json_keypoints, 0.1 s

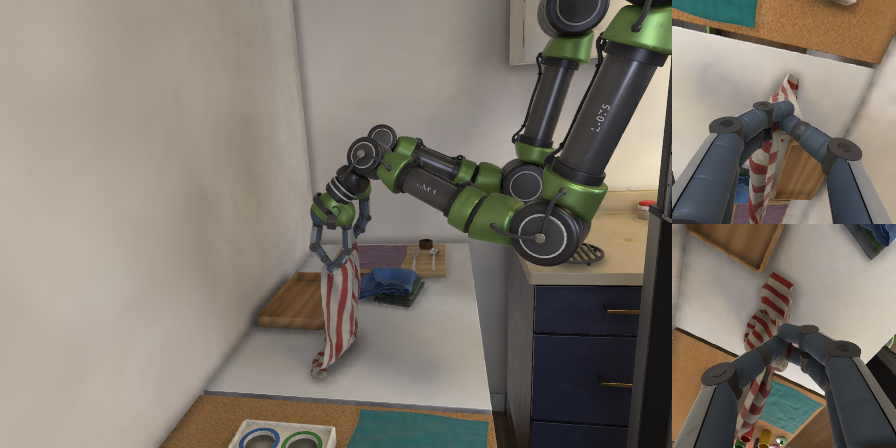R 582 -194 294, 11 0 -99, -85 -52 -10, 0, tips 0 -6 145, 12 4 147, -12 5 147. L 584 34 295, 12 0 -99, 99 9 12, 0, tips 0 2 145, 12 0 145, -12 -8 147. Base. Camera 355 928 644, 22 -94 -27, -97 -21 -9
{"right": {"points": [568.0, -193.9, 413.7, 590.1, -188.9, 295.4, 573.1, -199.2, 293.5], "thumb": [0.0, -5.8, 145.1], "index": [11.5, 3.7, 147.0], "middle": [-11.5, 4.6, 147.0]}, "left": {"points": [570.0, 33.5, 414.1, 593.8, 34.6, 296.1, 574.1, 32.8, 293.8], "thumb": [0.0, 2.2, 144.8], "index": [11.5, 0.3, 144.7], "middle": [-11.5, -7.9, 147.0]}, "base": [0.0, 0.0, 0.000]}

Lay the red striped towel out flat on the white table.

{"right": {"points": [542.4, -193.6, 395.7, 566.3, -188.7, 277.7, 549.3, -199.1, 275.6], "thumb": [0.0, 24.2, 125.2], "index": [11.5, -21.6, 131.4], "middle": [-11.5, -21.6, 131.5]}, "left": {"points": [545.0, 34.4, 395.4, 569.9, 35.3, 277.6, 550.2, 33.4, 275.1], "thumb": [0.0, -26.7, 124.3], "index": [11.5, 19.5, 133.4], "middle": [-11.5, 18.8, 132.4]}, "base": [-0.1, 0.0, 0.000]}
